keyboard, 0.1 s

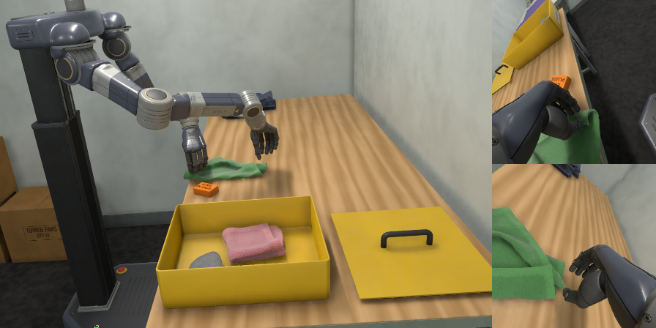R 9 559 1466, 1 100 2, 35 -2 94, 33, tips 15 23 124, 21 70 125, 4 71 125, -13 72 122, -28 74 109. L -236 596 1465, -2 100 5, -20 -6 98, 14, tips 15 -33 124, 21 -61 125, 4 -61 126, -12 -62 121, -28 -63 109. Base. Camera 639, -3 38 93, 100 8 0

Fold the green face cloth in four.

R> d3 f3 w2 x1 middle 0 -1 0 L> r1 k1 z10 thumb 0 6 -1 index 0 -5 0 middle 0 -5 0 ring 0 -5 0 little 0 -6 0
